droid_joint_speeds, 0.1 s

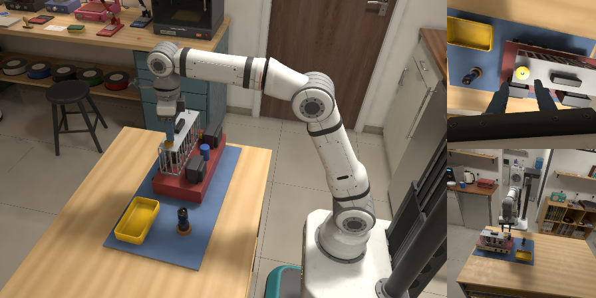R joints 1 22 66 0 92 -14, 612 -10 1093, 0 -1 -100, 22 -97 1, 42. Torso joints 339. Base. Camera 314 731 1698, 14 -75 -65, -98 -21 2

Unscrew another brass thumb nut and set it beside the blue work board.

[0.01, 0.03, 0.28, 0.03, -0.29, 0.03, 0.62, 0.000, 0.000, 0.000, 0.00]
